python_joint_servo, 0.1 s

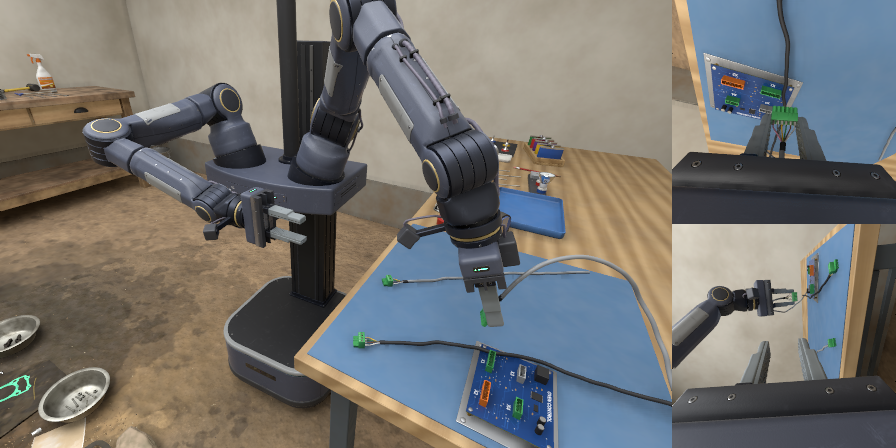R joints 7 96 51 94 97 19 74, 396 291 119, 6 100 1, 0 1 -100, 34. L joints 17 42 -40 73 -10 44 63, 430 643 98, -6 39 -92, -99 -15 0, 30. Torso joints 532. Camera 858 589 424, -80 -38 -47, -44 90 3
right.servo_j([0.127, 1.674, 0.891, 1.645, 1.697, 0.338, 1.290])
right.gripper.move(0.034)
left.servo_j([0.297, 0.737, -0.699, 1.282, -0.182, 0.760, 1.100])
left.gripper.move(0.030)
torso.move(0.532)

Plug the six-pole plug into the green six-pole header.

right.servo_j([0.127, 1.674, 0.891, 1.645, 1.696, 0.338, 1.291])
left.servo_j([0.220, 0.806, -0.795, 1.339, -0.273, 0.595, 1.178])
left.gripper.move(0.000)
